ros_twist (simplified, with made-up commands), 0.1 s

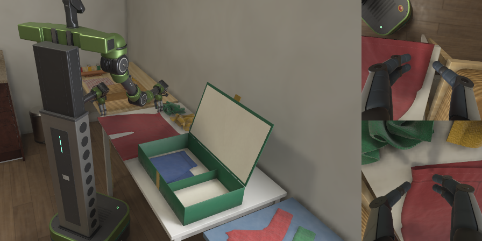R 699 -197 64, 0 0 -100, -64 -77 0, 43, tips 0 -31 145, 12 30 147, -12 30 147. L 453 164 59, 0 0 -100, 63 78 0, 44, tips 0 31 146, 12 -30 146, -12 -30 146. Base. Camera -1362 -1184 1185, 82 31 -47, 38 -92 5

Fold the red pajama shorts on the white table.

right_twist: {linear: {x: -0.002, y: 0.001, z: -0.071}, angular: {x: 0.00, y: 0.00, z: 0.00}}
right_gripper: {position: 0.044}
right_thumb: {thumb_x: 0.000, thumb_y: 0.000, thumb_z: 0.000}
right_index: {index_x: 0.000, index_y: 0.000, index_z: 0.000}
right_middle: {middle_x: 0.000, middle_y: 0.000, middle_z: 0.000}
left_twist: {linear: {x: 0.004, y: 0.002, z: -0.065}, angular: {x: 0.00, y: 0.00, z: 0.00}}
left_gripper: {position: 0.044}
left_thumb: {thumb_x: 0.000, thumb_y: 0.000, thumb_z: 0.000}
left_index: {index_x: 0.000, index_y: 0.000, index_z: 0.000}
left_middle: {middle_x: 0.000, middle_y: 0.000, middle_z: 0.000}
cmd_vel: {linear: {x: 0.000, y: 0.000}, angular: {z: 0.00}}
